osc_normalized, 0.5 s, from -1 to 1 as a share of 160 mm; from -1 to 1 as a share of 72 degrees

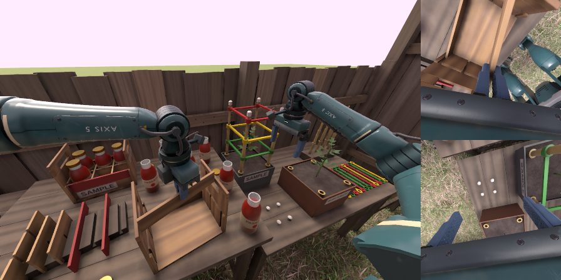R 460 -459 264, -1 0 -100, 100 0 -1, 110. L 387 -43 242, 0 0 -100, -92 -39 0, 7. Base. Camera 115 -30 563, 82 -29 -50, -33 -94 0

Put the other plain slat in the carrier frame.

[0.000, 0.000, 0.000, 0.000, 0.000, 0.000, -1.00, -0.165, -0.025, -0.432, 0.001, 0.001, -0.179, 1.00, 0.000, 0.000, 0.000]
